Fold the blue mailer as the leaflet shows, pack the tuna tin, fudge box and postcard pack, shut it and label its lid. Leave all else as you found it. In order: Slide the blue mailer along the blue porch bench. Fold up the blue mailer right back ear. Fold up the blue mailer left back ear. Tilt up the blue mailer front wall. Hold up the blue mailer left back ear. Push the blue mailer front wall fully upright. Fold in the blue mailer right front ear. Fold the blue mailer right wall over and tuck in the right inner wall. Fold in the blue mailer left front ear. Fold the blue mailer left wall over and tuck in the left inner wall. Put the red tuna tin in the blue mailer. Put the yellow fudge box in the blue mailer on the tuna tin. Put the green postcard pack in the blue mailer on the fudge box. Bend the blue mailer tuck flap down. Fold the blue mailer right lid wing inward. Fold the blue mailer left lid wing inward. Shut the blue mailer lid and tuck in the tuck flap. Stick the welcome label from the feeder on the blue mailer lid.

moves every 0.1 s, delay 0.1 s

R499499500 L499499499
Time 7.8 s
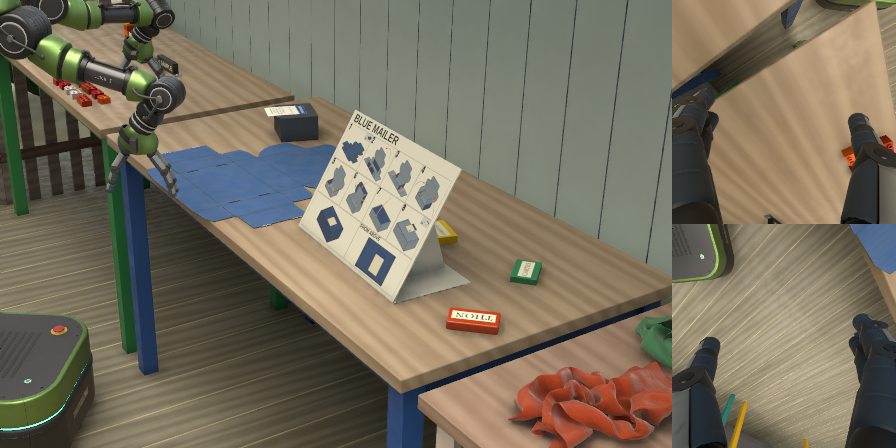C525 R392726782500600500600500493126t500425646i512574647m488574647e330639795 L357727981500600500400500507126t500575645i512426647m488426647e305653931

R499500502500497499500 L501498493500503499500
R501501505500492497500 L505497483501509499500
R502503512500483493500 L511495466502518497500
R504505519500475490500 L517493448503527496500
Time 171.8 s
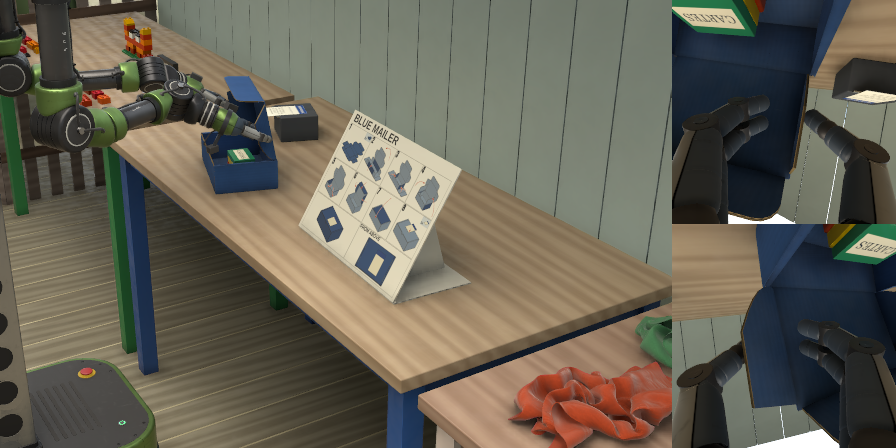C525 R456714836559551562429497570037t500468645i512523646m488523646e360676745 L432714892587550499496509600037t500531646i512477646m488477646e304676844

R505499493489478499500t500506500m500501500 L496498528505522507500t500497500
R505499492489479499500t500506500 L500497528505522506500t500494500
R503496492491482500500 L504495523505519505500
R500493491493487500500 L507491516504515504500t500496500
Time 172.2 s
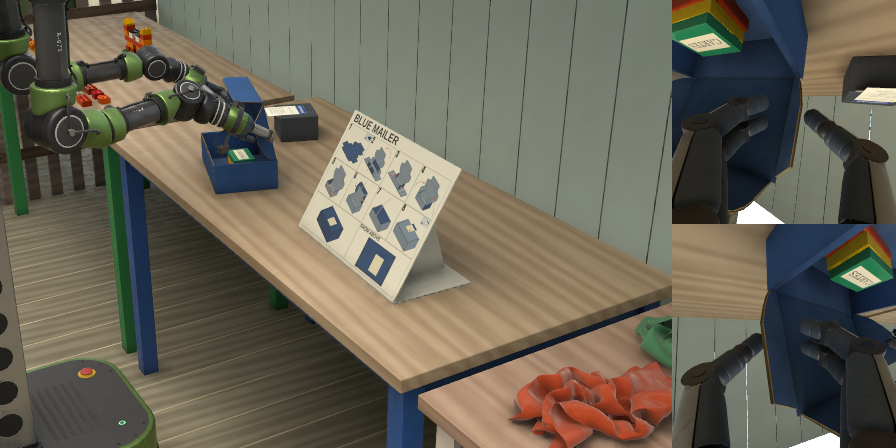C525 R457714834544559568414504551032t500474645i512524647m488524647e357676744 L432714901581556482519504598034t500527646i512477646m488477646e311676847

R497490491496492500500 L509490507503510503500
R495489491 L508489501
R495492493 L506492497
hold
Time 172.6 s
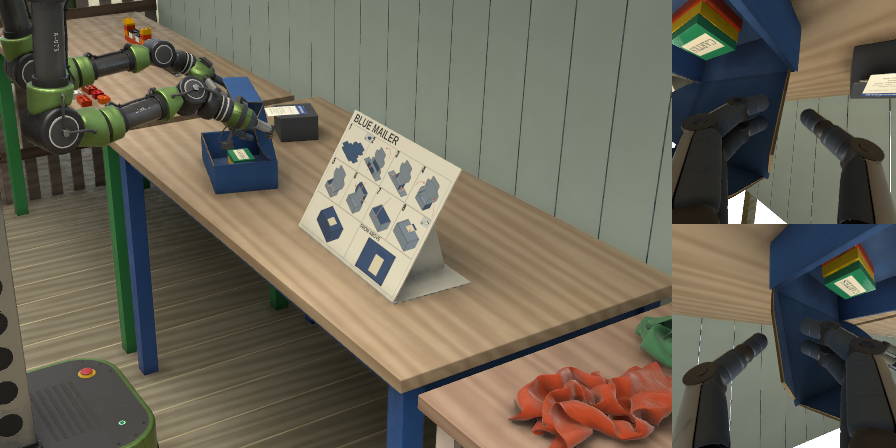C525 R456711832539562569411506545032t500475645i512524647m488524647e355676742 L435711902578559476527502596032t500525646i512477646m488477646e315676850

hold
hold
hold
R500500497500497497500t500504500i500495500m500495500 L500500499501502498500t500495500i500504500m500505500
R501500495499493495500 L500500498502504497500
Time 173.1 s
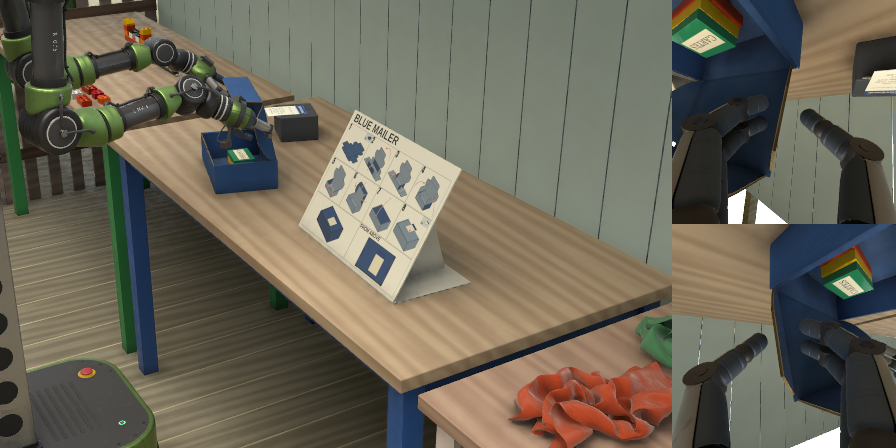C525 R456710832539561569411506545030t500475645i512523647m488523647e355676742 L435711902578558476528502596030t500524646i512477646m488477646e315676850

R500501494499491494500t500504500i500495500m500495500 L500501498503505496500t500495500
R500500495499492495500t500504500i500495500m500495500 L500500498503505497500t500495500i500504500m500505500
R500500496t500504500i500495500m500495500 Lt500495500i500504500m500505500
R500500498500497498500t500504500i500495500m500495500 Lt500495500i500504500
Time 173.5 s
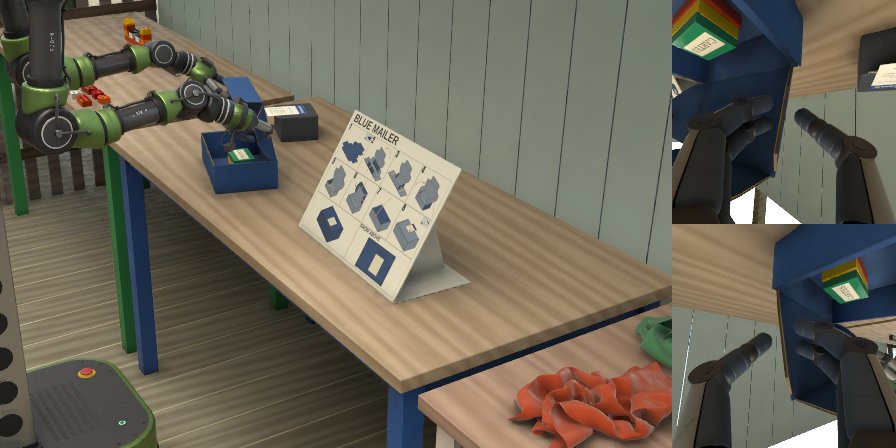C525 R456711830536560571408512536017t500481645i512516647m488516647e353675742 L435711901578556474533498594016t500517646i512483646m488484646e315676851

Rt500504500i500495500m500495500 Lt500494500i500504500m500505500
Rt500504500i500495500m500495500 L499500500t500495500i500504500m500505500
Rt500504500i500495500m500495500 Lt500494500i500504500m500505500
R499499499500501500500t500504500i500495500m500495500 L499500499500499499500t500494500i500504500m500505500
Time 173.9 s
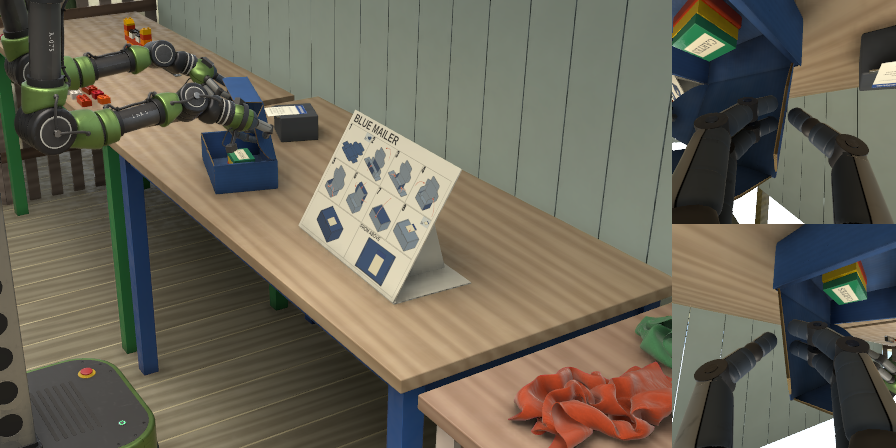C525 R456711830536560572407513535007t500486645i512510647m488510647e353675742 L435711902578556474533498594005t500510646i512487646m488489647e315676851

R498500502501504502500t500504500i500495500m500495500 L497499497498495500500t500494500i500504500m500505500
R497500506503508504500t500504500i500494500m500495500 L495499494497490500500t500498500i500504500m500505500
R496500509505512505500t500504500m500496500 L493499491496485501500t500500499i500504500m500500499
R496500511506515506500t500504498i500497498m500497498 L492500490496482501500i500504500m500500499
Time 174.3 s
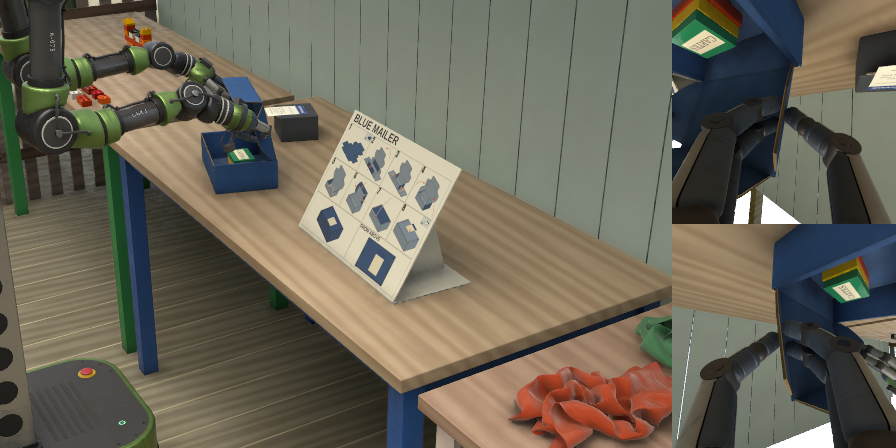C525 R456711831539559571410509542000t500489646i512506647m488507647e354675741 L434711900580556479525501597001t500509646i512491646m488491647e312676849

R496500512506517506500t500513494i500491495m500490495 L492499490495481501500i500505500
R496499513506517506500t500521488i500484491m500483491 L493498490495480500500t500494498i500502499m500504499
R497499514506517506500t500522487i500483491m500481490 L494498491495480500500t500484493i500508496m500511496
R497499514506517505500t500522487i500483491m500481490 L494498491495479500500t500476487i500515492m500517492
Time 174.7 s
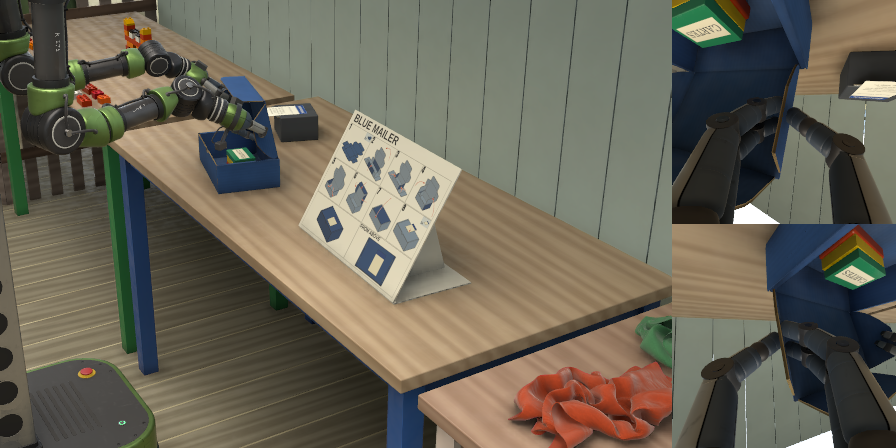C525 R455711835547558567419499559000t500491644i512504646m488506646e357676743 L432711898582556493504506600000t500509646i512492647m488493646e308676846

R497498515506517505500t500521488 L495498491495480499500t500475485i500519490m500518491
R497499515506517505500 L496498491495480499500t500476486
R497498516505518505500 L497498490496480499500
R497498515505518505500 L498498490496480500500t500477487
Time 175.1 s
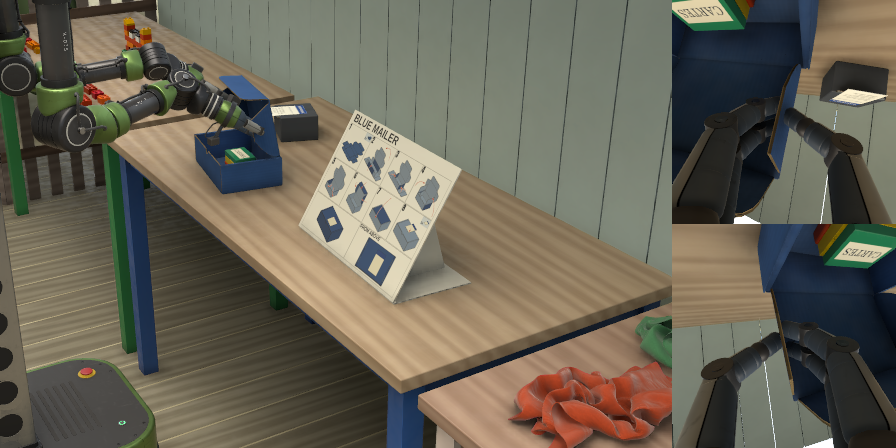C525 R454711840557556560432491573000t500491644i512504646m488506646e362676748 L431711895582556509481512597000t500507645i512492646m488493646e307676845

R496498515504516505500 L500498490496481500500
R496498513504514504500 L501498491496484500500
R497498509 L501498493498489500500
R498498505501505501500
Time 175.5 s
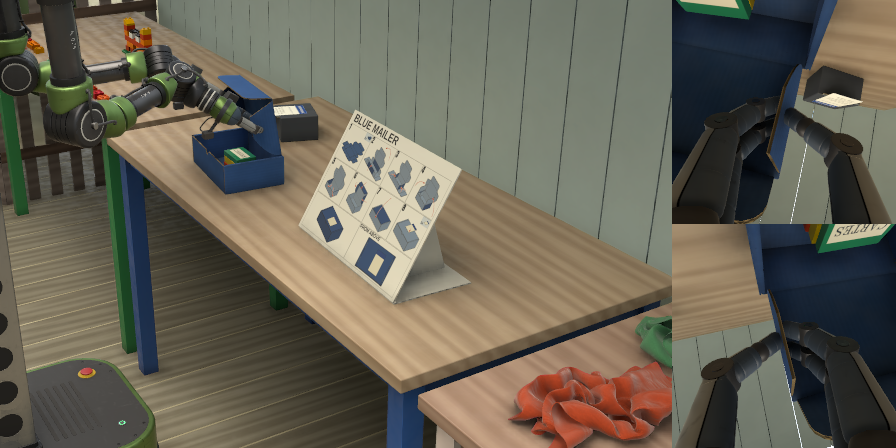C525 R454711844564557552446485583000t500491644i512505646m488505646e366676754 L431711893579556523462515591000t500507645i512492646m488493646e309676845

hold
hold
hold
R498500501501503499500 L499501498500503498500
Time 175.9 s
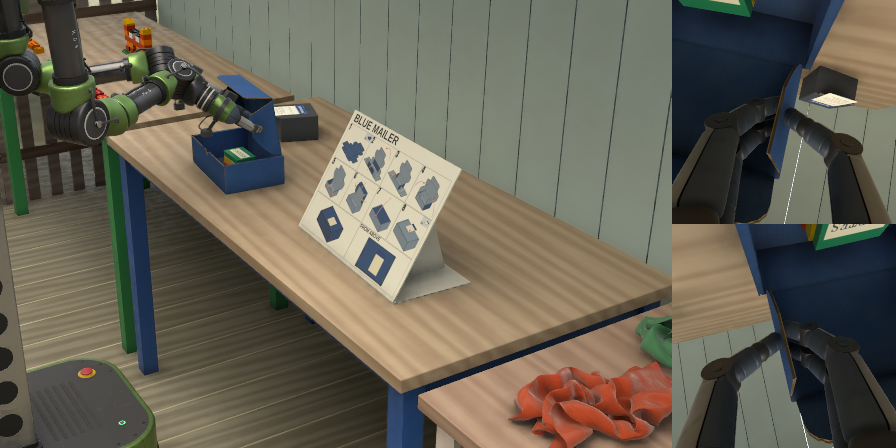C525 R454711844565557551448484584000t500491644i512505646m488505646e366676755 L431711893579557525460515591000t500507645i512492646m488493646e309676845

R496502502502506498500 L498502498501506497500
R493503502504508496500 L495504498503507495500
R491505502505508494500 L493505497504507493500
R490506500506506492500 L492506497505505492500
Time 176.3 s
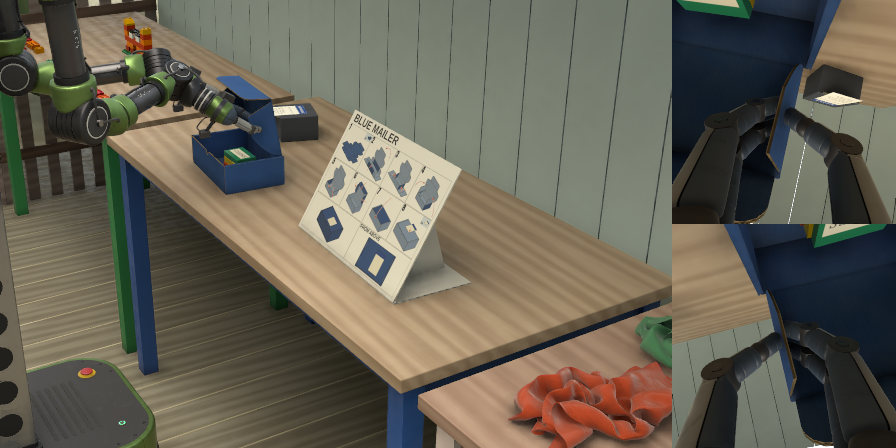C525 R452712845571553547454483587000t500491644i512505646m488505646e367676756 L430711893582552522466514593000t500507645i512492646m488493646e306676844

R491507499505503492500 L493506496504504492500
R493505498504501494500 L495504496503503494500
hold
hold
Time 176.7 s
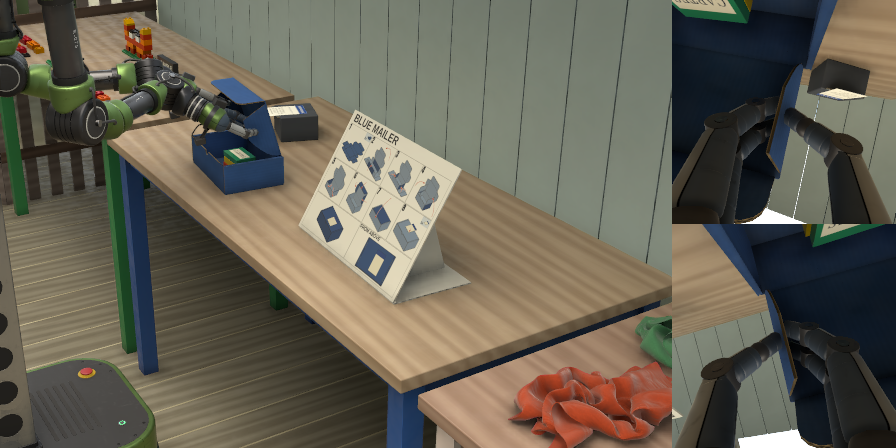C525 R450713844576545547456482588000t500491644i512505646m488505646e366676755 L428713892586546521470513595000t500507645i512492646m488493646e302676843

R499500500
hold
Lt500478487i500520489m500518490
R497502499501499497500t500520489i500481490 L499501498501500497500
R494506498503499493500 L496505497504500493500
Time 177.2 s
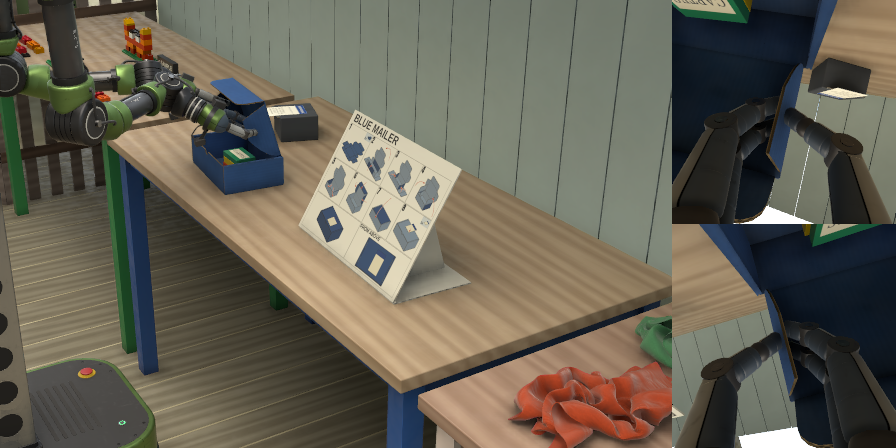C525 R450713844576544547456482588000t500491644i512505646m488505646e366676755 L428713892587545522470513595000t500507645i512492646m488494646e301676843

R491511496506500488500 L492510495506500488500
R489515495508500484500 L489514494508501484500
R489518494509500481500 L488517493509501481500
R489520495509499480500 L489518493510501480500
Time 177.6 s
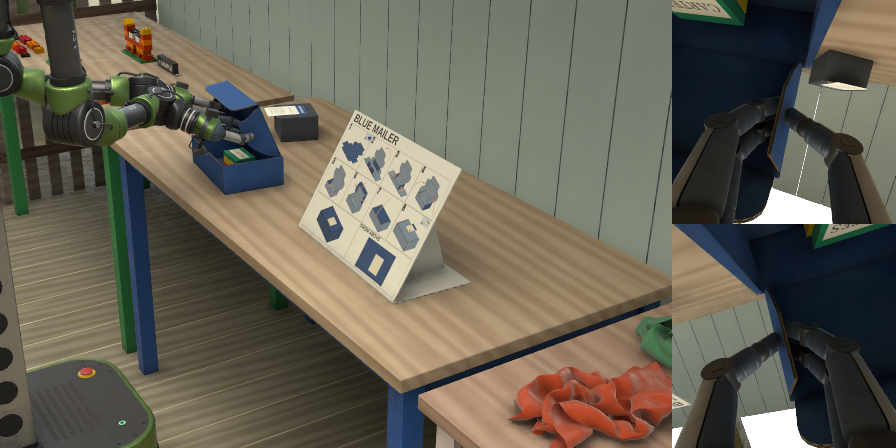C525 R448717843582528549454483587000t500491644i512505646m488505646e365676753 L425716891592529525471510595000t500507645i512492646m488494646e298676843

R490520495509499481500 L491518493510501481500
R492518497509499483500 L492516494509501482500
R494514498507499487500 L495512495507501486500
L497507496504501491500
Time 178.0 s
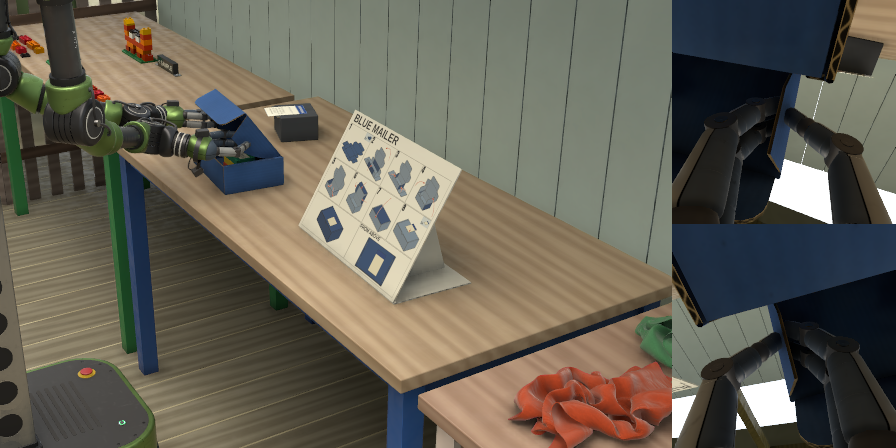C525 R445722842585506552450484585000t500491644i512505646m488505646e365676755 L423722890596508526473505596000t500507645i512492646m488494646e299676843

hold
hold
hold
hold
R499500499t500515493i500485493m500486493 L500499500500501500500
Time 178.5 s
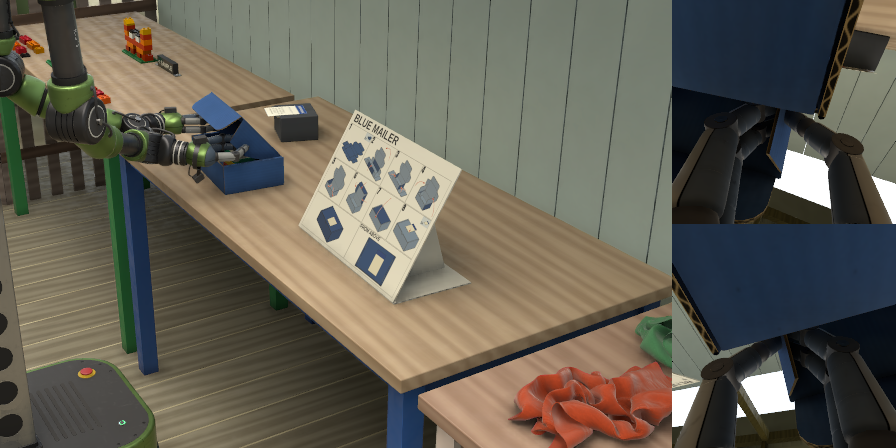C525 R444723842585503552449484585000t500491644i512505646m488505646e366676756 L422722889596504526474505596000t500507645i512492646m488494646e300676843

R497500498t500505498i500495498m500495498 L499499501
R492500493t500499500i500501500m500501500 L498499501501502501500t500478488
R485499487t500498500i500502500m500502500 L498499502
R473499476t500498500i500503500m500503500 L498499502501502501500
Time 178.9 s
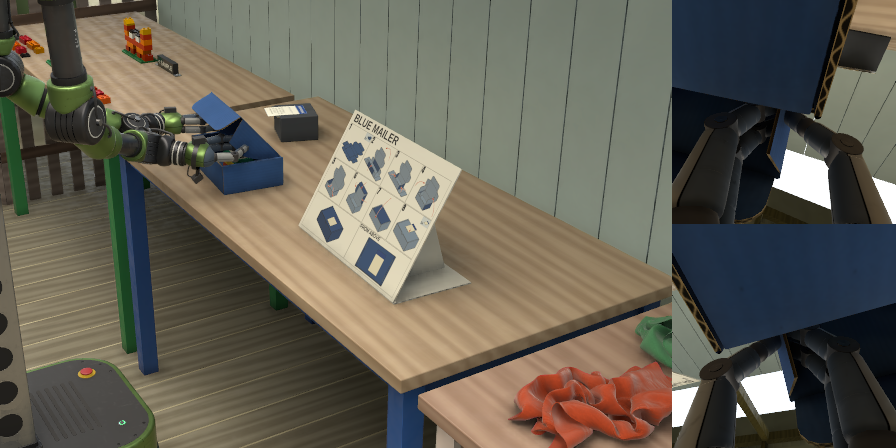C525 R443723840585503552449484585001t500489644i512507647m488507647e365676754 L422723890597504524475505597000t500507645i512493646m488494646e299676843

R462497467499499500500t500497500i500504500m500504500 L498500502
R454492471493494502500t500487500i500515500m500514500 L498500501
R452485483486489505500t500476500i500521500m500521500 L498500501501501500500
R452478503477482509500t500472500i500526500m500523500 L499500500
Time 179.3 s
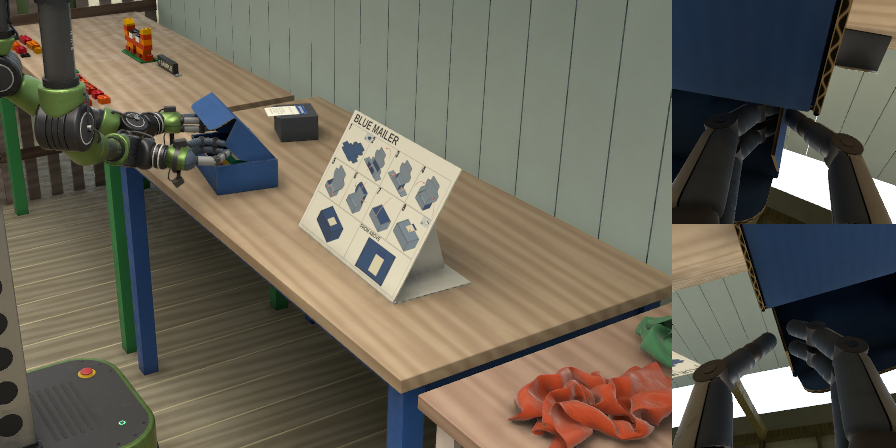C525 R429721832583509556445488583025t500476645i512519647m488518646e362676739 L422723890597505523477504597000t500507645i512493645m488493646e299676843

R452472519470477512500t500481500i500522500m500522500
R453468529466473514500t500492500m500515500
R455466533465471515500
R462466534465470515500i500503500
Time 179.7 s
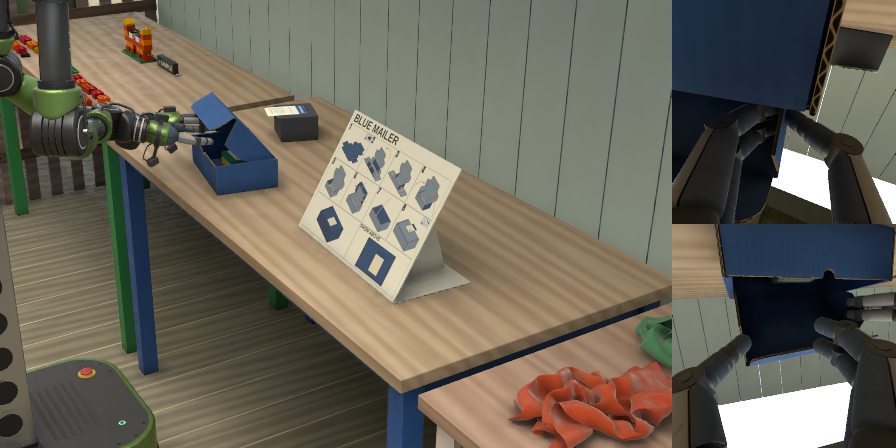C525 R414713840562542567425505566064t500458645i512539647m488539647e363674730 L422723890597504523477503597000t500507645i512493645m488493646e299676843

R472466535465470516500
R489466536466470516500
R505467537466469516500
R524468536466468515500
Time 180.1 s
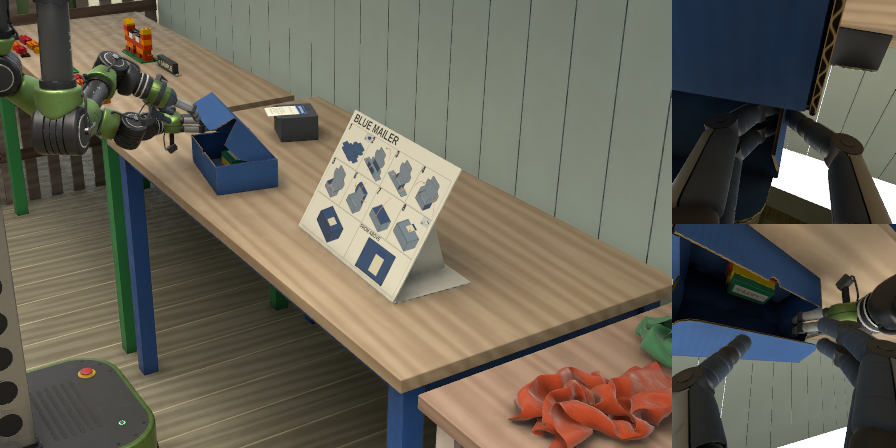C525 R407703851530575559407509536065t500458645i512540647m488540647e362676740 L422723890597505523477503597000t500507645i512493645m488493646e299676843

R540470535466468515500
R557473532467467514500 Lt500479489m500519490
R564479529469468513500
R552497522477475510500
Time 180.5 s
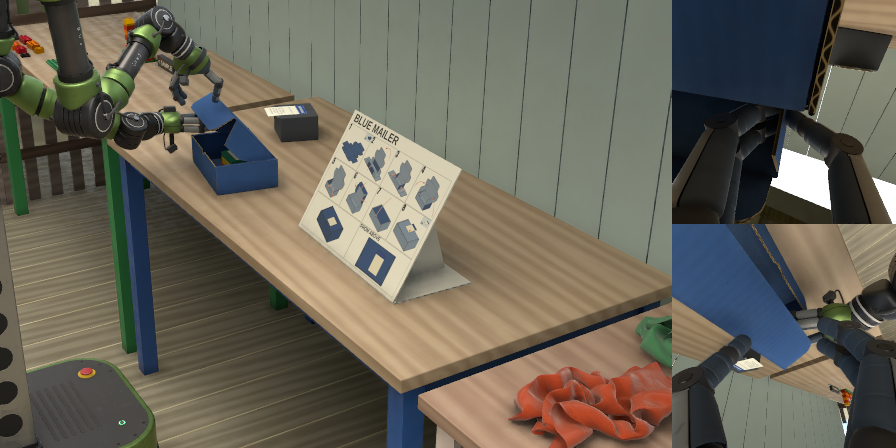C525 R422695862498595532400499499065t500458645i512540647m488541647e373674771 L422723890597505523477504597000t500507645i512493645m488493646e299676843

R531516515485485506500
R511529508
R501529505
R498520502
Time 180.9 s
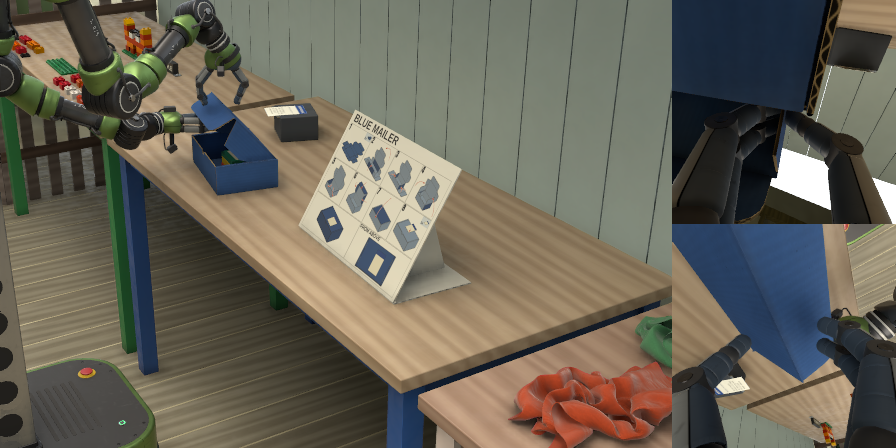C525 R430702866489598518401492486065t500458645i512540647m488541647e380670780 L422723890597505523477503597000t500508645i512493645m488494646e299676843

hold
hold
R499501499
hold
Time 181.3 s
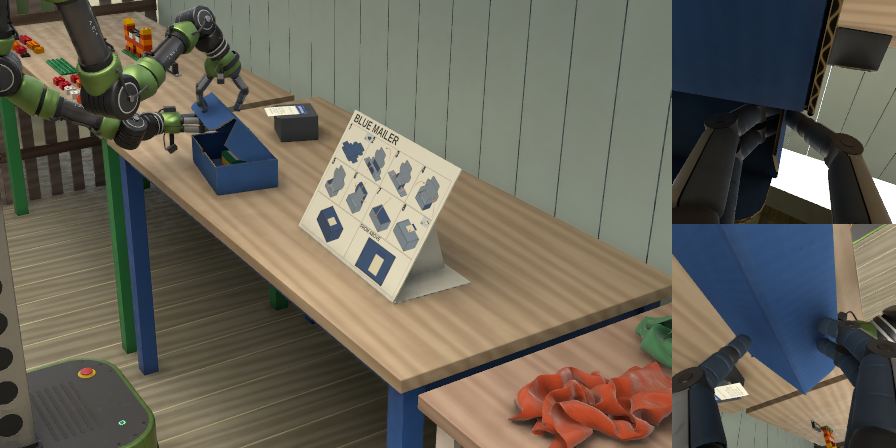C525 R429704867490598518401492486065t500458645i512541647m488541647e379670780 L422723890597505523477503597000t500508645i512493645m488494646e299676843

hold
Ri500501500
hold
R500500499
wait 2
R498500499500501501500 Lt500489495i500509496m500510495
R496501498500504501500 Lt500501500i500501500m500501500
R495502498499505502500 L498499499t500501500i500499500m500499500
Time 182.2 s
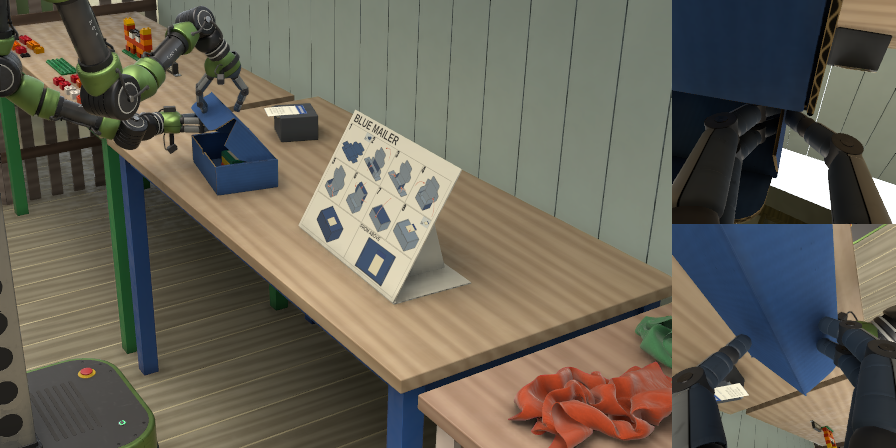C525 R429705867489598518401492487066t500458645i512541647m488541647e379670780 L422723890597505523477503597000t500508645i512493645m488493646e299676843

R495502498499506502500 L495499499t500502500i500497500m500497500
L483498498t500503500i500496500m500496500
L469498497t500508499i500492500m500492500
Ri500499500 L453497496500500501500t500518499i500483500m500484500
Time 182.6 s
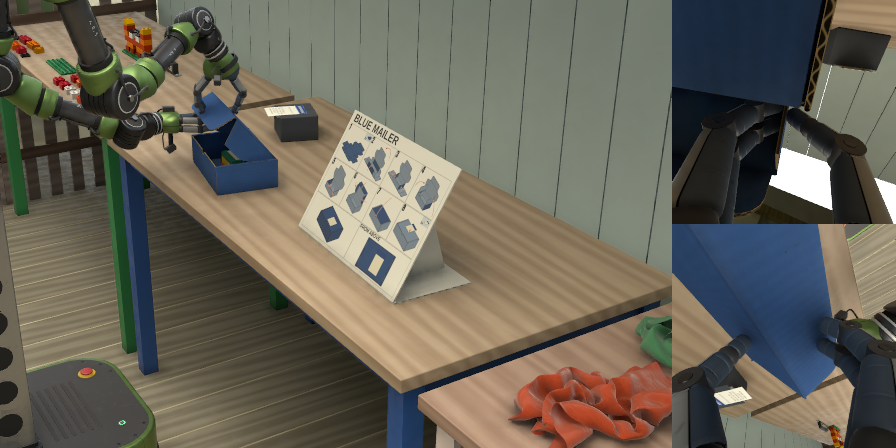C525 R428705866488598518401490493066t500458645i512541647m488541647e379670780 L419723890597505523477504597005t500512646i512490646m488490646e295676842

L444496498499499503500t500521500i500478501m500479501
Rt500500501 L442499505495497510500i500483501
L448502513491496518500
L462503520488495523500i500496500m500495500
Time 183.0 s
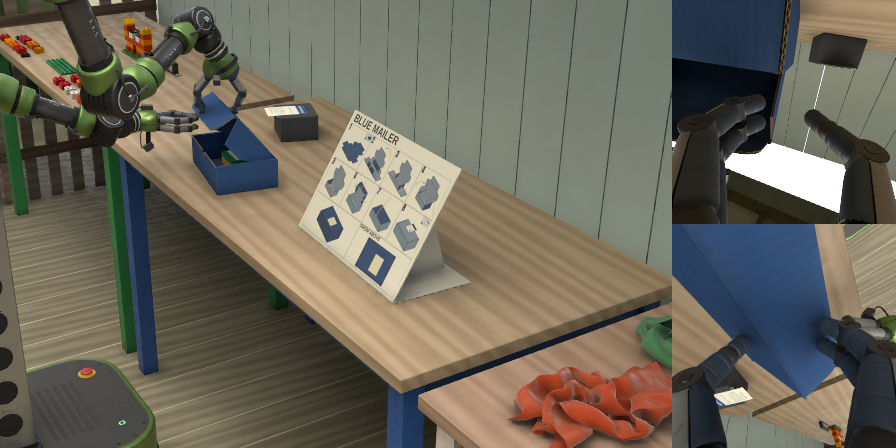C525 R428705866488598518401490493066t500457645i512541647m488541647e379670780 L402722891596512524475505597046t500533645i512470647m488470647e279672835

L477502523486495525500
L494500524484495524500
L507501524481496523500
L520501521479499522500
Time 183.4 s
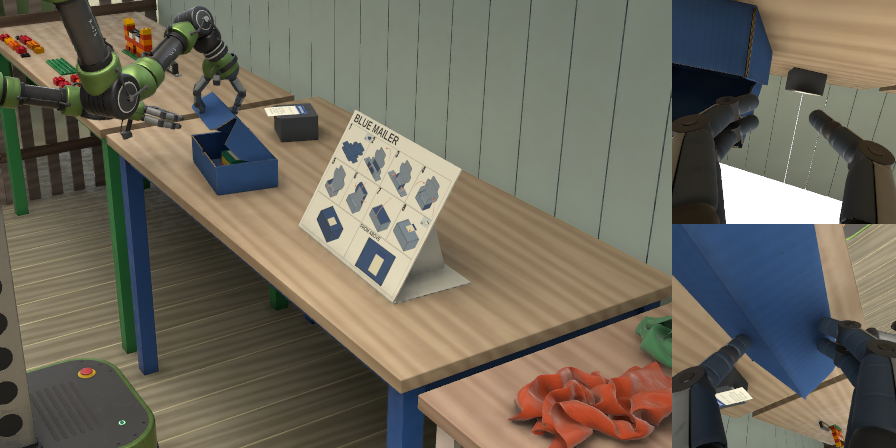C525 R428705866489598518401490493066t500458646i512541647m488541647e379670781 L394724899588540526467512593050t500534645i512467647m488467647e280672831

L530502518477502522500
L536502513476508521500
Rt500501499 L539501509476513519500
L536501506478518517500
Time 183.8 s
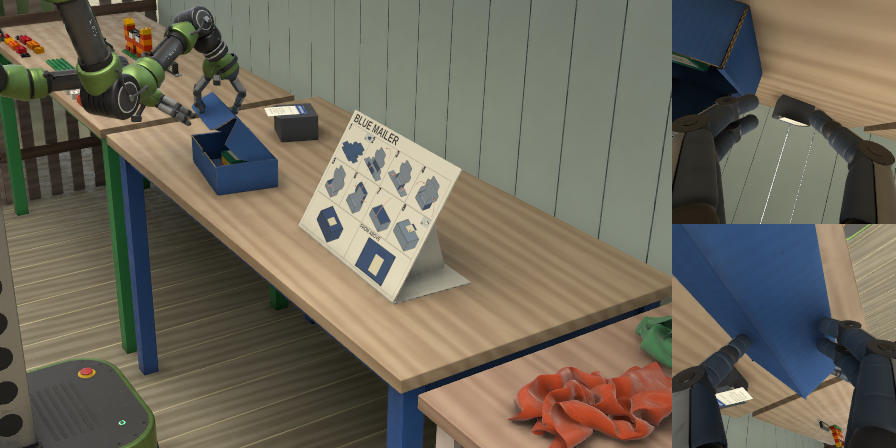C525 R428705866489598518401490493066t500458646i512541647m488541647e379670780 L403725905576565511464527589050t500534645i512467647m488467647e297676839

L532500504480521515500
L527501500482524514500
L524503497484526512500
L519505490488521509500
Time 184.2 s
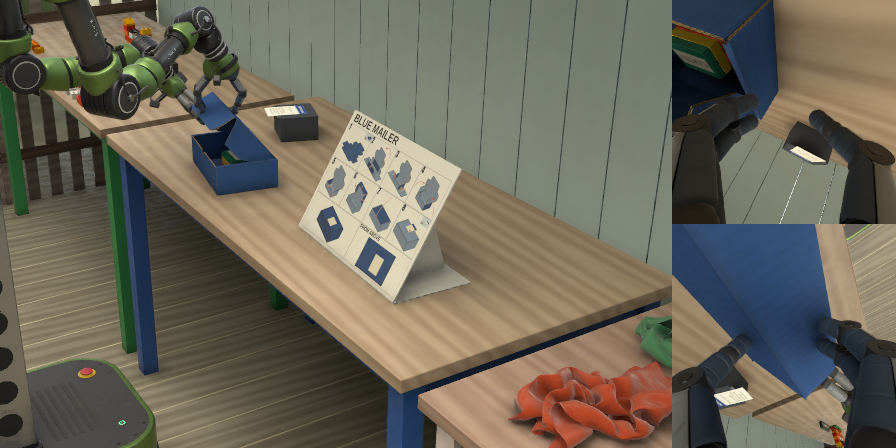C525 R428705866489598518401490493066t500458645i512541647m488541647e379670780 L414726906562575479479542588050t500534645i512467647m488467647e315676852

L514508485493513505500
L508507485
Rt500500501 L504504489
hold
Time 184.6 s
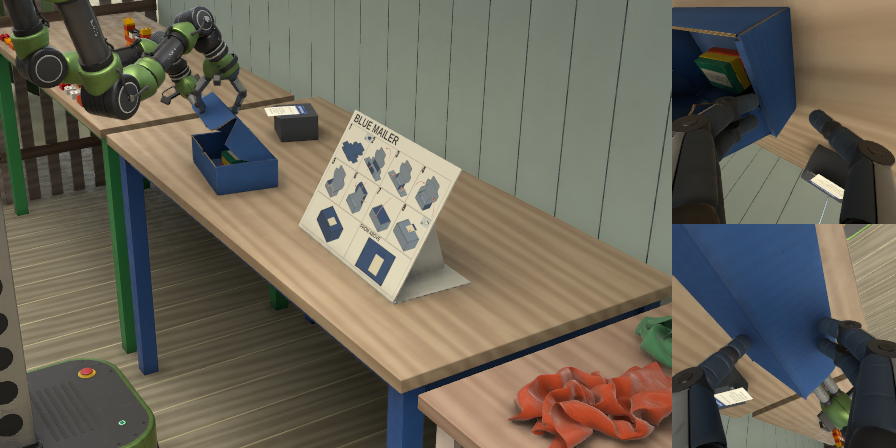C525 R428705866488598518401490493066t500458645i512541647m488541647e379670780 L418729902553577464489548587050t500534645i512467647m488467647e320675855

hold
hold
Rt500501500 L500504499
R499501498501500499500 L500509499501501500500
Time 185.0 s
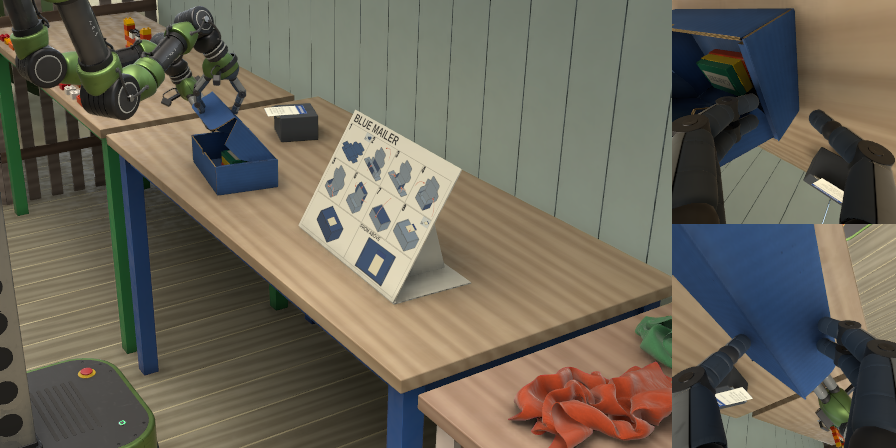C525 R428705866489598518401490493066t500457646i512541647m488541647e379670780 L418729901553577464490548587050t500534645i512467646m488467647e320675855

R497505497503501494500 L500513499
R495510494505501488500t500501500 L500513499
R495515491507501483500 L499510498
R496518487508500480500 L499509497500500501500
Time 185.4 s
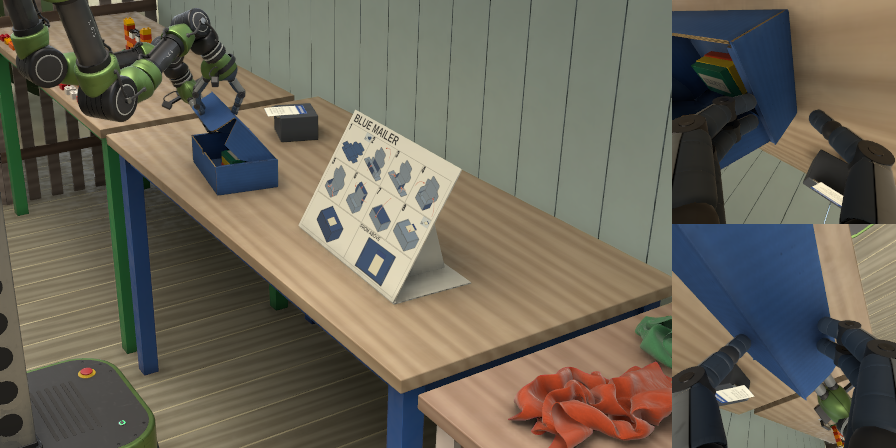C525 R427707866496598521400498493066t500458646i512541647m488541647e375672775 L418732902553576463491548587052t500534645i512464646m488467647e321674856

R499519484508500479500 Li500505501
R500519484508500479500 Li500506501
R502519487507500483500t500501499i500501500 Li500507501
R504521491505500487500 Li500508502
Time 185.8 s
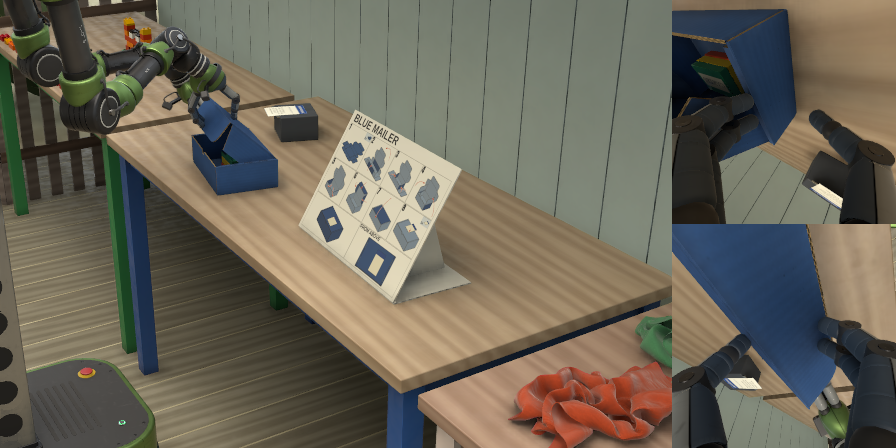C525 R427712862519594529402521494066t500458646i512541647m488541647e369675763 L419732902553576462491550586052t500534645i512463646m488467647e322674856

R504522495504500491500 Li500509502
R504524498503500493500
R500523498503500493500i500499500 Li500510501
R495523498503500492500t500501501m500498500
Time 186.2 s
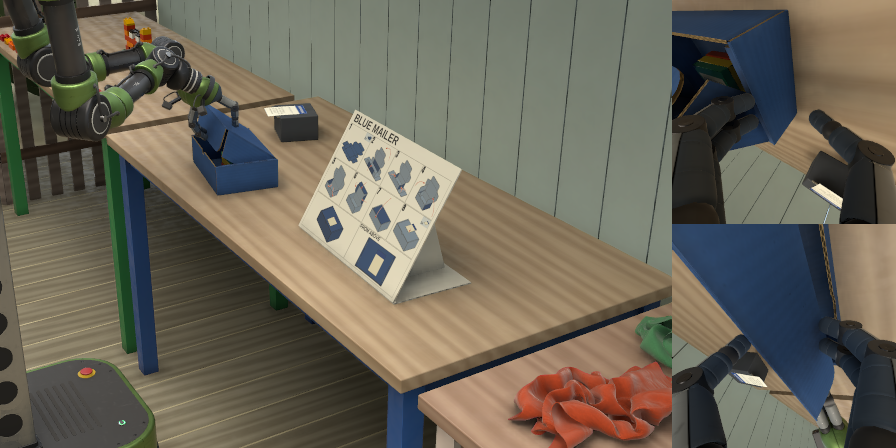C525 R429719861529590534405532496067t500458645i512542647m488543646e367676760 L418732902553576462491550586052t500534645i512464647m488467647e322674856

R488517500m500497500 Li500511501
R482511505501500498500 Li500511500
R479504511500500502500 Li500512500
R476501515499500504500t500505500i500498500m500498500 Li500512500
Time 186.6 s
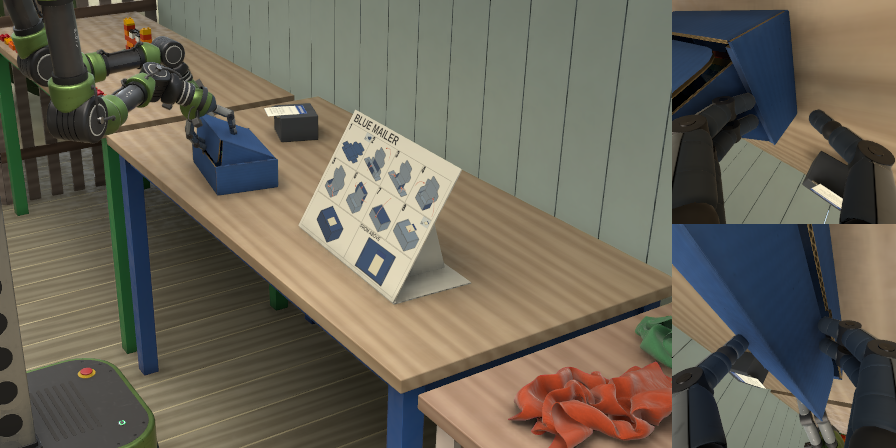C525 R425724861534587535407538496070t500454646i512541647m488542647e366676758 L418732902553576462491550586052t500534645i512464647m488467647e322674857

R475500515498500506500t500509500i500495500m500497500 Li500512500
R474502512497500508500 Li500513500
R476508506495500512500 Li500514499
R480514501494500514500t500502500i500503500m500502500
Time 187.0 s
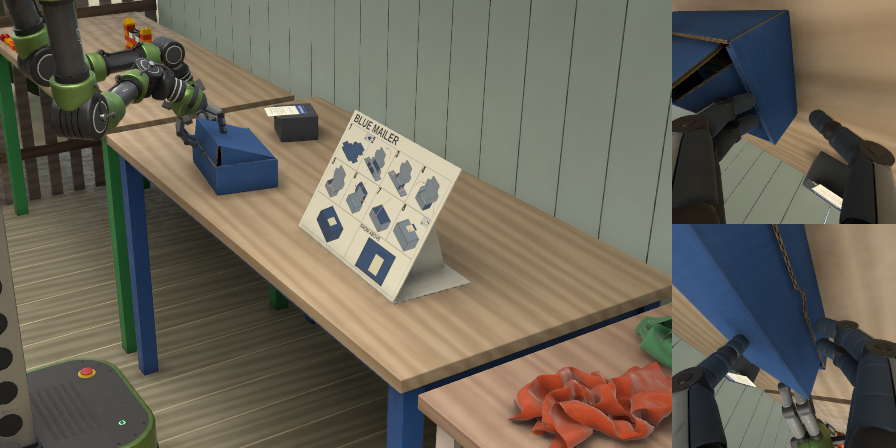C525 R417724865529590533405532496063t500457646i512537647m488539647e366676762 L418732902553575461491550586052t500534645i512464647m488467647e322674856

R486517498495499513500i500504500m500502500 Li500515499
R491518497496499511500 Li500515499
R496515498 Li500516499
R498513498
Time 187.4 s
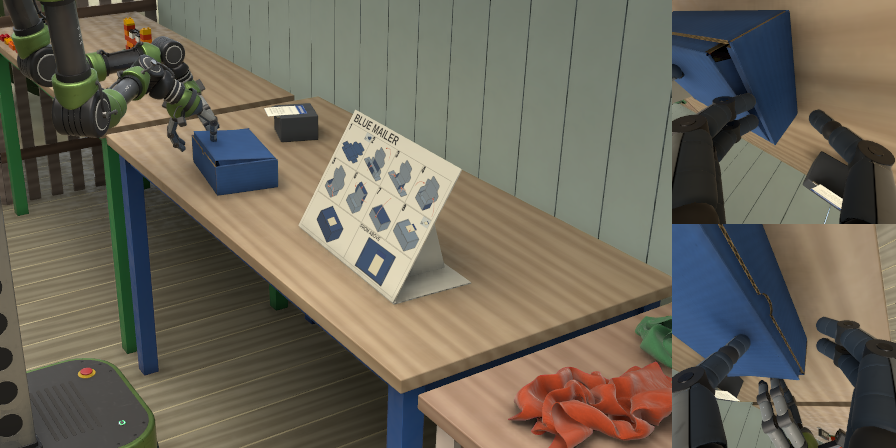C525 R412729865516595528402518494066t500457646i512540647m488540646e367675764 L419732902553576462491550586051t500534645i512464647m488467647e322674856

Li500517498
R500505499t500502499
Li500518498
Rt500503500
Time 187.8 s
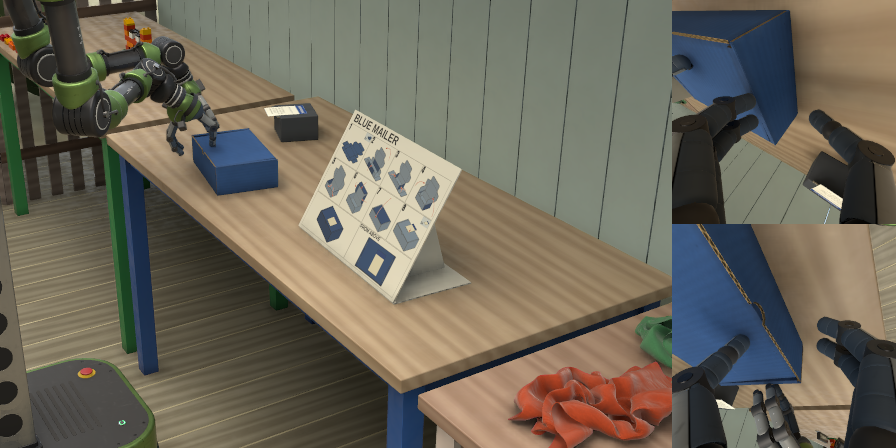C525 R412731865515595528402518494067t500456645i512540647m488541646e367675764 L419732901553575462491550586051t500534645i512465647m488467647e322674856

R500503499 Li500518498
hold
R499498498t500506500i500495500m500495500 L498504498t500495500i500505500m500505500
R499489497 L497496498i500502500
R502475495500502503500t500505500i500495500m500495500 L497486499502499500500t500498500i500503500m500502500
R509460493501504505500t500505500i500495500m500495500 L496474502501497499500t500497499i500505499m500502499
